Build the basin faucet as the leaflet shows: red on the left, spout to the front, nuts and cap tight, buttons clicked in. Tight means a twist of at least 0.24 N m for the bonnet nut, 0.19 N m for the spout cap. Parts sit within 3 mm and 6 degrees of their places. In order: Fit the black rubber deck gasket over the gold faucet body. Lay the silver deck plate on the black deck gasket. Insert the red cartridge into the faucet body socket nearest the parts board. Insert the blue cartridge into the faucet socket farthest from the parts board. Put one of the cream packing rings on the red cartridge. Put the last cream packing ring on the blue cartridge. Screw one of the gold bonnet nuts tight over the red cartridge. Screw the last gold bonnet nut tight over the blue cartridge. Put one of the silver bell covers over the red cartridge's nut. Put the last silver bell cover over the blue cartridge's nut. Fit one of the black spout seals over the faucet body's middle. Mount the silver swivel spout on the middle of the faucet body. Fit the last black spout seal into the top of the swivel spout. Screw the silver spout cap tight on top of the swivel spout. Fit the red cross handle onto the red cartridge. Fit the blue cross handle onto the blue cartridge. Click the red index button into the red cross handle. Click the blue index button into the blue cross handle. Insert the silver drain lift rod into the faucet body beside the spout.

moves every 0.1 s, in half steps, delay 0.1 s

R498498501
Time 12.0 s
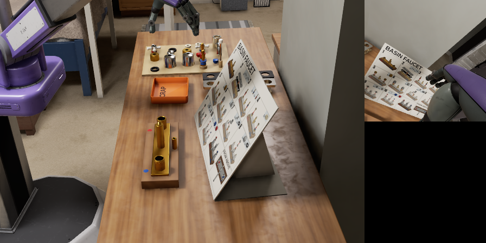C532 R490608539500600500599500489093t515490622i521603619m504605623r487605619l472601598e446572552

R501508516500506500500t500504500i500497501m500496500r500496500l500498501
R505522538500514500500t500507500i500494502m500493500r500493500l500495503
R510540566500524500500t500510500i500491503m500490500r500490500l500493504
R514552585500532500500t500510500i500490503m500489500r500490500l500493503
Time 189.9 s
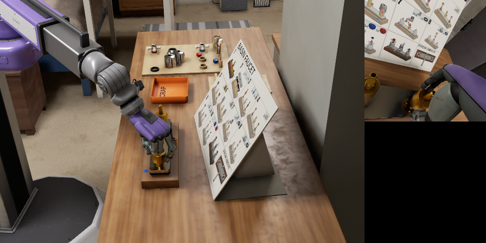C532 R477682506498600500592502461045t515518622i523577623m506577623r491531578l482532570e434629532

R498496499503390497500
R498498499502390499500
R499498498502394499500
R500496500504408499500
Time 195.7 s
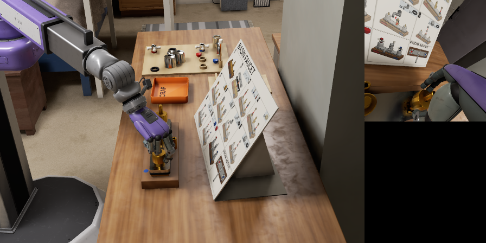C532 R477683506498600500583501444045t515518622i524577623m507577623r491531578l482532570e436629537

R498496499503388497500
R498498499503388497500
R499498498503390497500
R500498500502396499500
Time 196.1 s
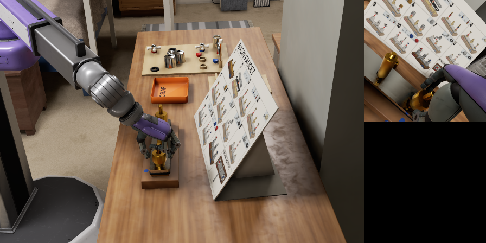C532 R477682506499600499598501518045t515518622i524577623m507577623r491531579l482532570e435629517

R498496499502408499500
R498498499502432501500
R498498501502462501500
hold
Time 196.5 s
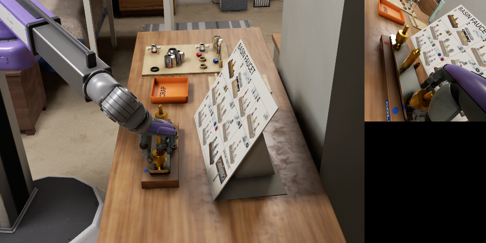C532 R476682505500600499569500572045t515518622i524577623m507577623r491531579l482532570e445629503

hold
R498498501502502499500i500498500
Rt500504500i500495500m500496500
Rt500505500i500494500m500495500
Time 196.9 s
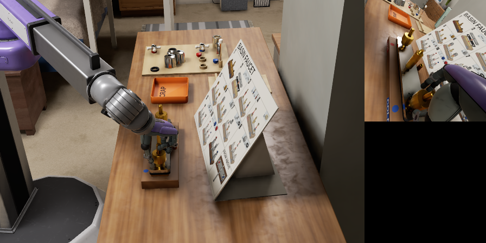C532 R476682505500600500565500576044t515518622i524577623m507577623r491531579l482532570e446630502

Ri500494500
Rt500504500i500494500m500495500
Rt500504500i500494500m500495500
Rt500505500i500499500m500498500
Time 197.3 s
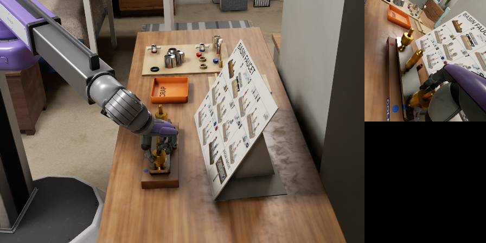C532 R476682505500600500565500576034t515523622i524570623m507572623r491531579l482532570e446630502

R498498501500504500500t501511497i499493499m499496499r500500498l500500499
R498498501500528500500t502522492i498487497m499490496r500499496l501500497
R501498502498558501500t503531487i497481495m499484494l502499496
R501498502498588501500r500499496l502499496
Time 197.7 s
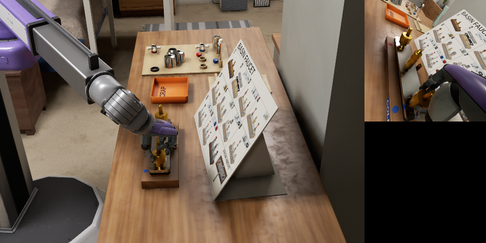C532 R476683505500600501570500571030t515525622i524569623m506570623r491531577l482532569e445630503

R501498502498610501500t504531488i497481495m500484495r500499496l501499496
R501498502500620500500t504531487m500485495r500499496l501499496
R501498502500620500500r500499496l501499496
R501498502498620501500r500499496l501500497
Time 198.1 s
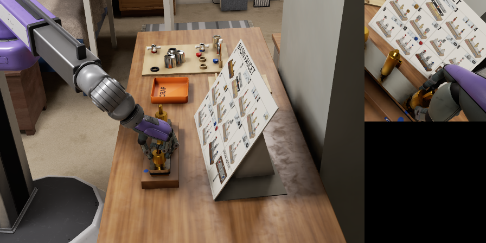C532 R477683505499600501600501508028t514525622i524567623m506569623r492530573l483530563e435629519

R499498502496620501500r500499496l501500497
R499498502496616501500t505531487i497481495r500499496l500500498
R501498502498612501500
R500498500498614501500r500500496l500501499
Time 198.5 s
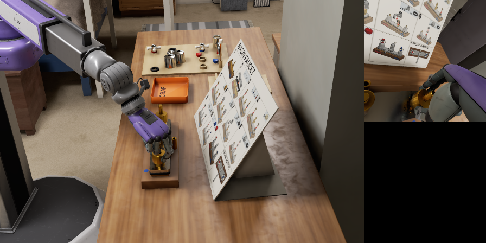C532 R477683505500600501573501432028t514526622i525568623m506569623r492528569l484530559e437629539

R500498500499620502500
R500498500499622504500
R500498500499624504500t506531487m499484494r500500497l500501500
R500498500499624504500
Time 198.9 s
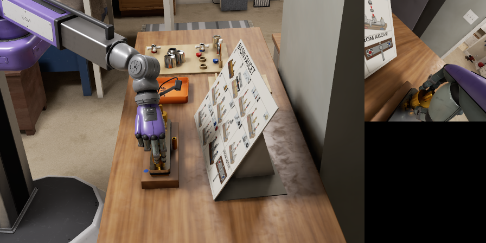C532 R477683505501600501502501400028t514526622i525567623m506569623r492528566l483531557e453629548

R500498500499624504500
R498498501501612504500
R498498501501590504500
R498498501503558503500
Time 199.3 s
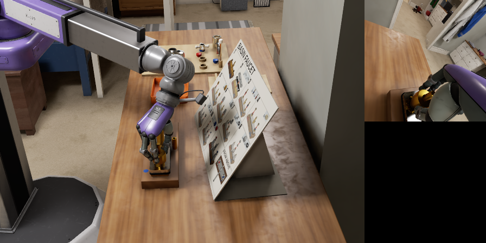C532 R477683505501600499427501432028t514525622i525567623m505569623r492528565l483531557e474630542

hold
R500498500502506501500
Rt505526490i497483495m501488495r500501498l501500500
Rt504522492i497485496m501489496
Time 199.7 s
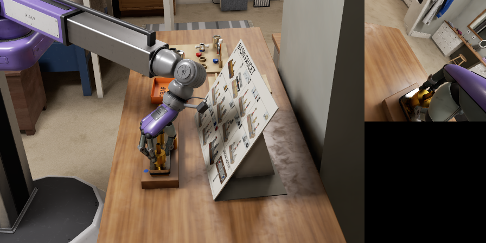C532 R477683505500600500412500452028t515525622i525567623m505569623r492528564l483531557e479630537

Rt503515496i498490498m500493498r500500499
R500498500500502500500t500504499i500498500m499498500r500499500l500500501
Rt500501500i500501500m499500500
Rt500500499m500501500
R499498502500490500500t501500500
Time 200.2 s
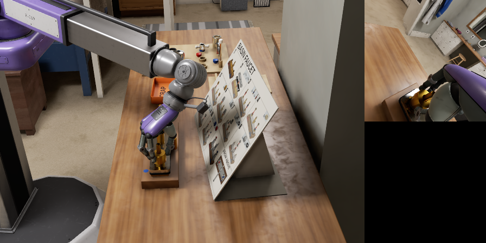C532 R477683505500600500412500453032t514524622i525569623m505571623r493528564l483531557e479630536

R499498502500466500500t501499500i500501500m500501500
R499498502500438500500t501497500i500503500m500503500
R499498502500412500500t500494500i500508500m500507500r500500503l500500505
R499498502500396500500i499508500m501507500r499502507l499500506
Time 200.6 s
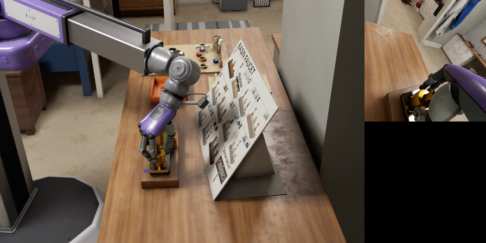C532 R477683505500600501429500429036t515521622i525572623m505573623r493528565l483531557e476630541

R498498501499386498500t500497500i499504500m501504500r499502507l500500506
R496498501499384498500m501500500r499501505l500501508
R497496503499384498500r500500505
R497496503499386496500r500501503
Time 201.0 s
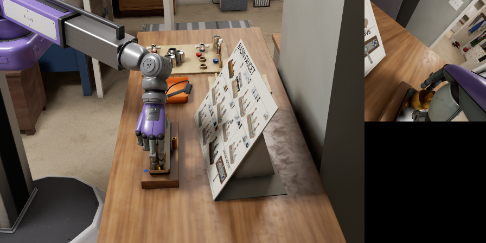C532 R477683505499600501499501400046t515517622i524578623m506578623r492530573l482531566e457629548

R496498501499388496500r500501503
R496498499499388496500l500501502
R496498499501390498500r500501502
R498498499501390498500l500500502
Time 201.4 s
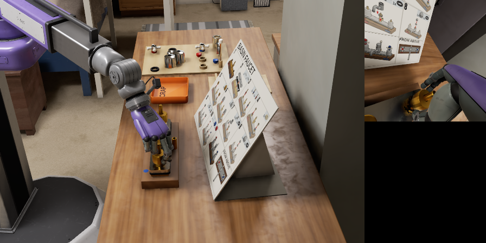C532 R477683506499600500570501429046t515517622i524578623m507578623r492531577l482532569e440629543

R498498499501388498500
R498498499501386498500
R498498499503384497500l500500501
R498498501503382497500
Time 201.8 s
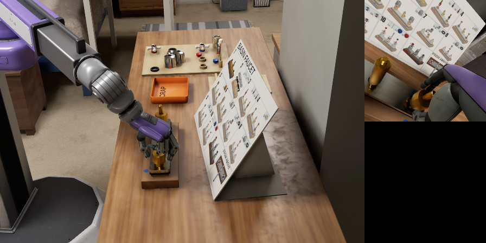C532 R477683506499600499600501498046t515517622i524578623m507578623r492531578l482532570e434629525

R498498499504384499500
R500496500504386499500
R499496498504402501500
R498496501502422501500
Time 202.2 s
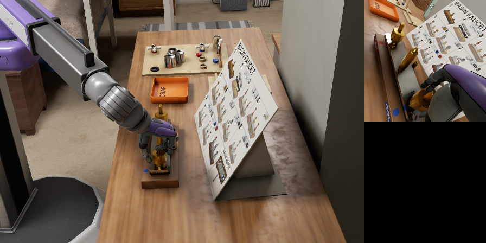C532 R477683505500600499572500570046t515517622i524578623m507578623r492531579l482532571e442630506

R498498501502454501500
hold
hold
hold
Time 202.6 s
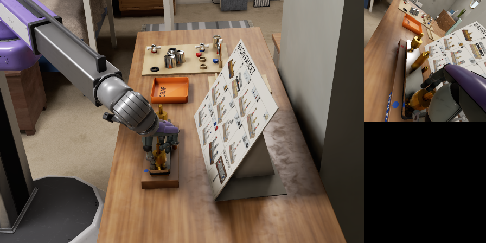C532 R476683505500600500550500587046t515517622i524578623m507578623r492531579l482532571e450630499

R498498501500502500500t500503500i500493500m500495500
Rt500505500i500491500m500494500
Ri500491500m500494500
R499498502500498500500t500504500i500491500m500494500
Rt500504500i500497499m500494499
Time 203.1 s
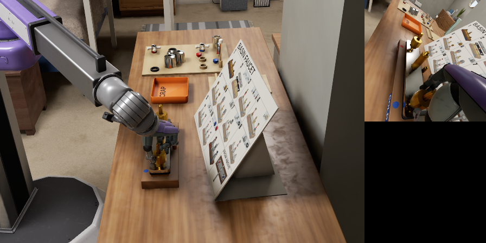C532 R476683505500600500551500586035t515521622i524570624m507572623r492531579l482532571e450630499

Rt500504500m500499499
Rt501507498i499492498m500495498r500500499
R498498501500504500500t502520494i498484497m499488496r500499496l501500497
R500498500500524500500t503531487i497478494m499481493l502499496
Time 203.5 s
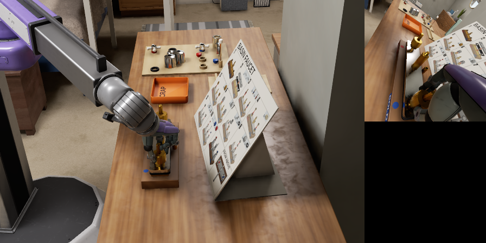C532 R476683505500600500550500587031t515524622i524568623m507570623r492531578l482532570e451630499

R498498501500548500500t504534485i496477493m499481492r500499496
R498498501500574500500t504535485i496477493m499481492r500499496l502499496
R500496500498592501500t505534485r500499496l501499496
R500496500498602499500r500499496l501499496
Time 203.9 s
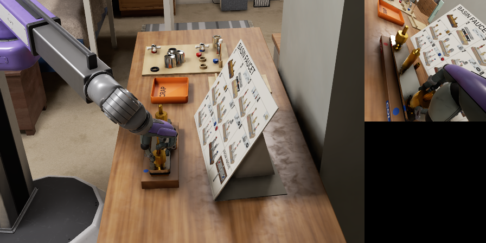C532 R477683506499600501578500562028t514525622i526566623m505568623r492530574l483531565e444630503

R498498501498604499500i495477493r500499496l501499496
R498498501498604499500r500499496
R499498502498602501500r500499496l500500498
R499498502498602501500t506534485r500499496l500501498
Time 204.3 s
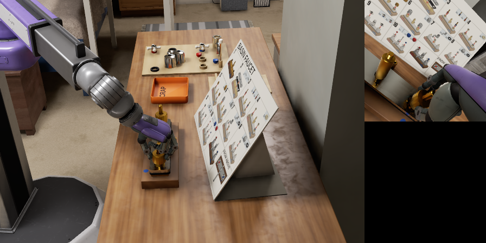C532 R477683505499600501600501496027t514525622i526566623m505568623r492529569l484530560e434630520

R498498501498602499500
R498498501498586499500i494476493r500500496l500501499
R499496502498570499500
R499496502498554501500
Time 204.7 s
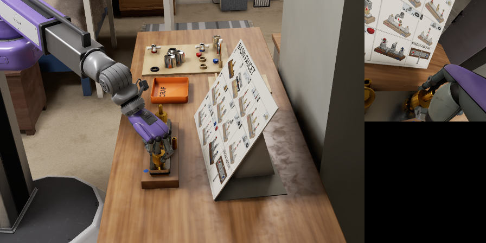C532 R477683505500600501578500437027t514525622i526566623m505568623r492528566l483531558e435629537

R498496501498542501500
R498496501498534501500
R498496501498532501500
R496496501501534502500t509535484m501482493r499501498l501500500
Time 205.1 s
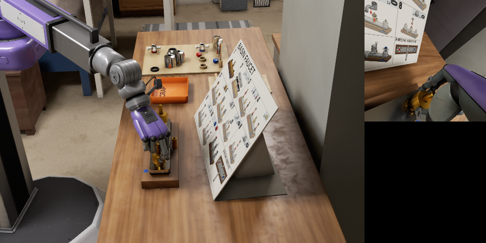C532 R477683505501600500557500418027t512524622i526565623m505568623r492528565l483531557e440629543

R496496501501534502500
R496496501500534500500
R497496503498534501500
R497498503500534500500t511535484
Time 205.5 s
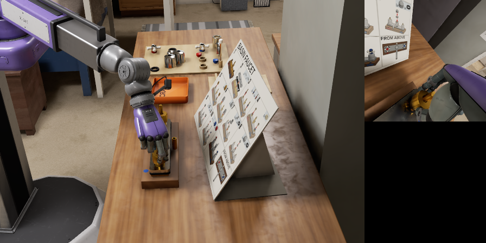C532 R477683505500600500536500407027t511524622i526564623m507568623r492529564l483531557e444629546

R497498503500534500500
R496496501500534500500
R497496503501534502500t513535484
R497496503501534502500
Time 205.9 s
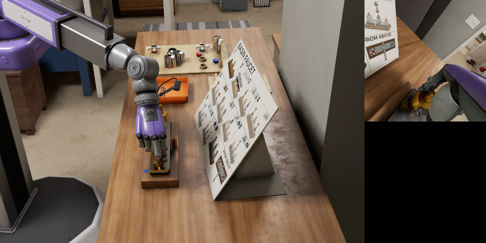C532 R477683505501600500514500401027t510524621i526564623m507568623r492529564l483531557e449629548

R497498503501536502500t515536484
R497498503500536500500
R497496503500534500500t516536483i494477492
R497496503500522500500
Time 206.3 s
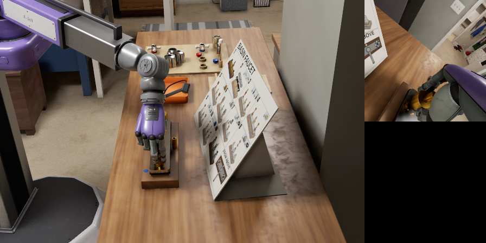C532 R477683505500600500492500400027t510524621i526564623m508569623r492529564l483531557e455630549

hold
Rt518536483m498480492
hold
Rt519536483i494476492
R497498503502510501500
R497498503502522499500t519537482i492475491
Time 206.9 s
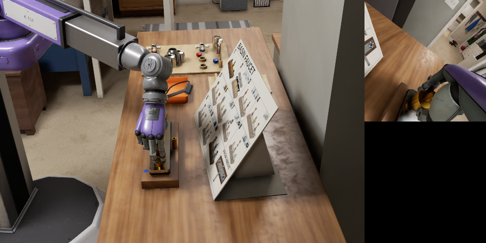C532 R477683505500600499486499401027t510525621i527564623m508569623r492529564l483531557e457630549

R501496502500532500500
R499496502500536500500
R499498502500530500500
Rt511534484m498479491
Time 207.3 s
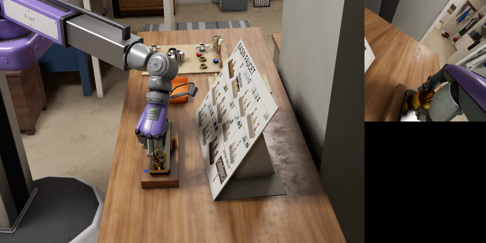C532 R477683505500600500469500405026t519526621i526564623m507569624r492529564l483531557e462630548

R492496508502508501500t490520491i496482494m498481492
Rt489502501
hold
Rt493500501i497485495m500485493
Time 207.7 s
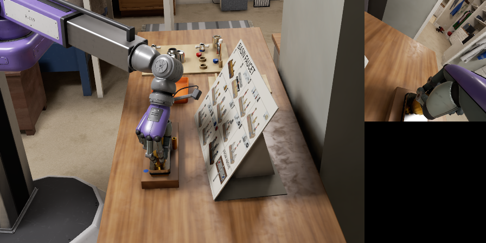C532 R478683503500600500462500407000t530552611i524559622m505565622r492529564l483531557e464629546

R494496514t492493505i498493498m501491496r500500502l500500502
R498496513t490478509i500508501m501503499r500501507l500500506
Rt490469510i501520501m501511500r500500509l500501511
Rt489466509i501516500m501511500r499502510l500501507
R494504508t488463508i500510499m501509500
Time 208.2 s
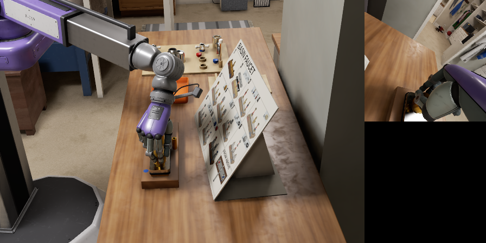C532 R478682504500600500462500408014t531544614i524573623m506573622r492529573l483531565e465629547

Rt485467504m500503500l500501502
Rt490490501r500501502l500501505
Rt496504501i500500501
Rt500510500l500501502
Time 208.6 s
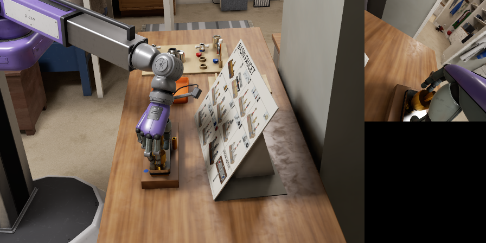C532 R477683505500600500462500408055t513509622i524578622m506578622r491531578l482532569e465630547

Rl500500501
Rr500500499
Rt501501500
hold
R500488500
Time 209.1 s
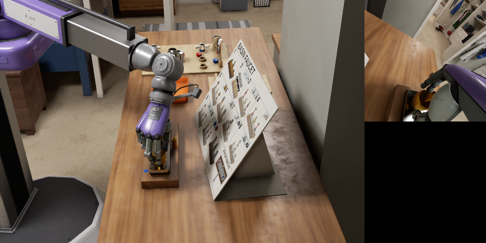C532 R478683505500600500462500408045t515518622i524578623m506578622r491532579l482532570e465629547

R500470500
R498454501
R498444501
R498446501
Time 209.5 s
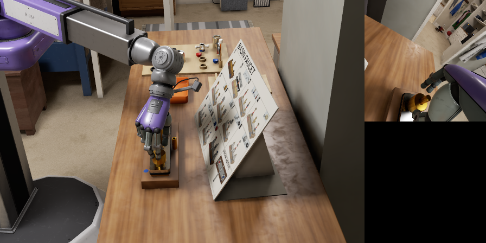C532 R478676505500600500462500408046t515518622i524578623m506578622r491532579l482532570e465625547

R498456501
R498472501
hold
hold
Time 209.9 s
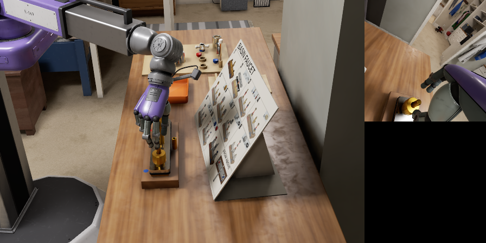C532 R478669505500600500462500408046t515518622i524578623m506578622r491532579l482532570e465618547

hold
hold
R504488522500496500500t500499500i500501499m500501500
R511480545500490500500t500495500i500504499m500504500
R517486576500484500500
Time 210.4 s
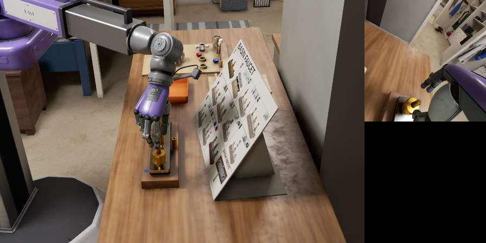C532 R478668506500600500463500407046t515518622i524578623m506578622r491532579l482532570e465617548

R523498595500478500500i500503500
R527504609500476500500
R526506613500476500500
R522508614500476500500
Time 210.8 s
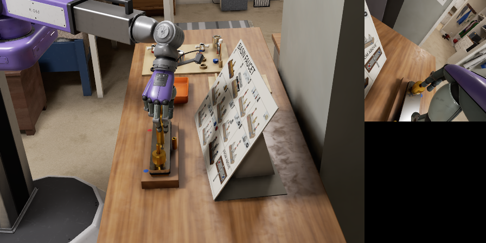C532 R483667524500600500476500403054t515513622i524582623m506582622r491532579l482532570e464616565

R515506612502476499500
R510506616502476499500
R506506615502478499500
R504506615502478499500
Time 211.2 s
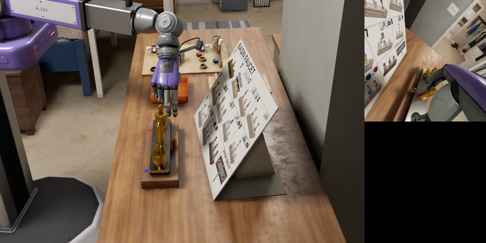C532 R486669547500600500492499400054t515513622i524582623m506582622r491532579l482532570e462618585

R501504614502478499500
R499506613502478499500
R497506615502478499500
R495506616502478499500
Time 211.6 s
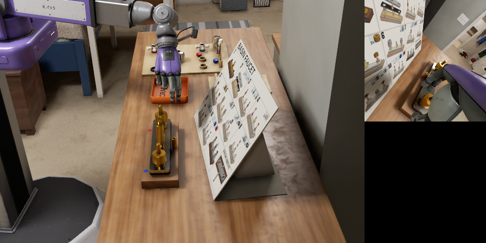C532 R487670570500600499508499400054t515513622i524582623m506582622r491532579l482532570e457619604

R493506614502478499500
R493506614502478499500
R492506612502480499500
R492506612502480499500
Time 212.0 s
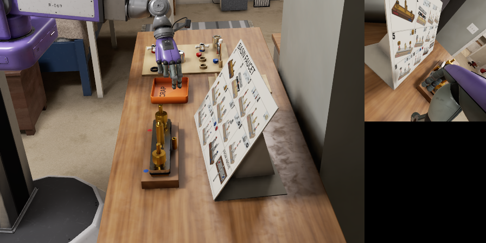C532 R486672593500600499523499403054t515513622i524582623m506582622r491532579l482532570e451620623

R490506613502480501500
R491504615502478501500
R490504613502478499500
R490506613502480499500
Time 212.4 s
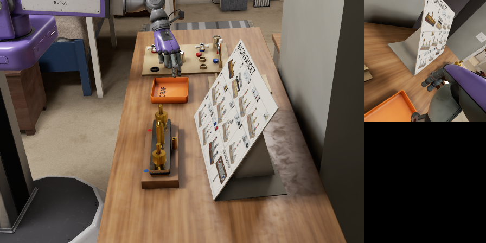C532 R484673617500600499537500407054t515513622i524582623m506582622r491532579l482532570e446621640

R489506613502480499500
R490506613502480501500
R490506613502478501500
R490506613502478499500
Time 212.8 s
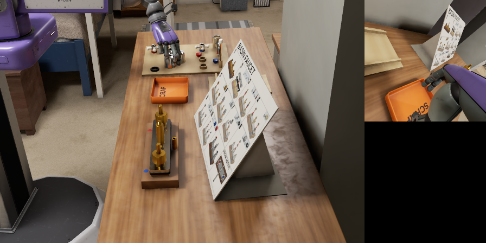C532 R482674640500600499550499413054t515513622i524582623m506582622r491532579l482532570e441622657

R490506611502480499500
R490504611502480499500
R492506610502480501500
R493518600502482501500
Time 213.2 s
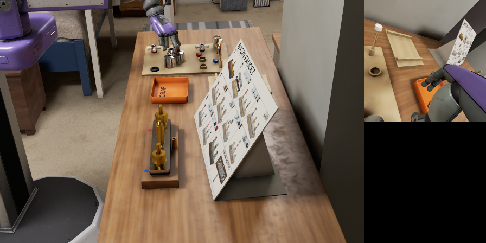C532 R480676663500600499562499421054t515513622i524582623m506582622r491532579l482532570e437623673

R494530583502484499500
R496538553502490499500
R498536523
R500522506
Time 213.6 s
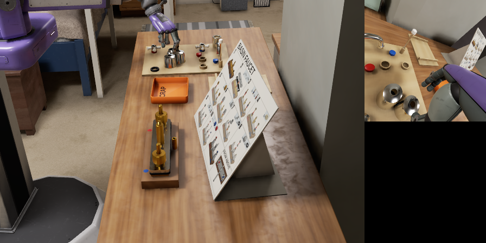C532 R479681680500600499570499429054t515513622i524582623m506582622r491532579l482532570e435628686

hold
R499500498500498500500
hold
hold
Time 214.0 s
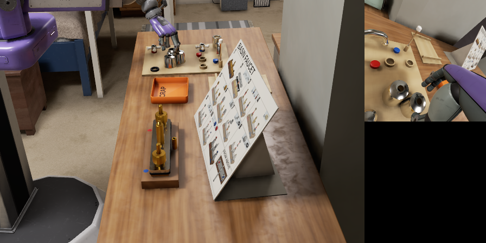C532 R479684681500600500570500429054t515513622i524582623m506582622r491532579l482532570e435630686

R499514498
R499530496
R499538496
R499532498
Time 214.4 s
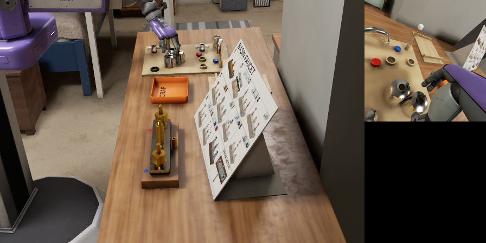C532 R479688681500600500571500429054t515513622i524582623m506582622r491532579l482532570e435632686

R499518498
hold
hold
hold
